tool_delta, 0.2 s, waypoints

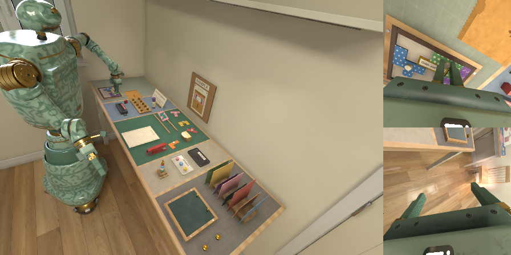R -279 632 469, 60 67 -44, 36 -72 -60, 110. L -551 755 1420, -1 100 0, 77 0 -63, 13. Base. Camera 777, 9 59 80, 99 -15 0

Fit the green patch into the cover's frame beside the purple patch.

R500500500 L500500502500500500487 B500500500
